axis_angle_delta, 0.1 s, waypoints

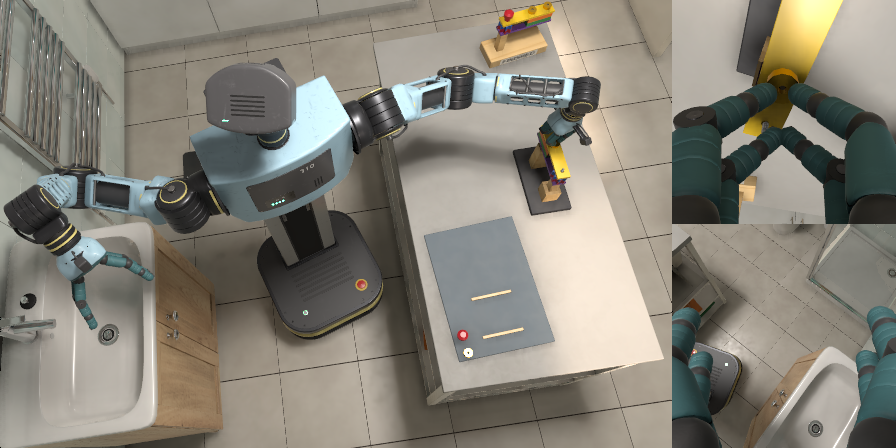R 219 -407 1356, 66 16 -73, 34 -93 10, 112, tips 19 -66 131, 19 66 131, -19 66 131, -19 -66 131. L 184 717 981, -9 0 -100, 1 -100 0, 7, tips 19 11 131, 19 -13 131, -19 -7 130, -19 4 131. Base. Camera 668 -75 2379, -35 10 -93, 44 90 -7

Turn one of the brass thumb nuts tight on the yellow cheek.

right position: 0.0 0.1 0.0
left position: 0.5 1.4 -0.1; rotation: 0.00 0.00 -1.00 44.6; gripper: 0.0; thumb: 0.0 -1.3 -0.6; index: 0.0 2.0 -0.9; middle: 0.0 1.7 -0.9; ring: 0.0 -1.8 -1.0
base: 0.0 0.0 0.0
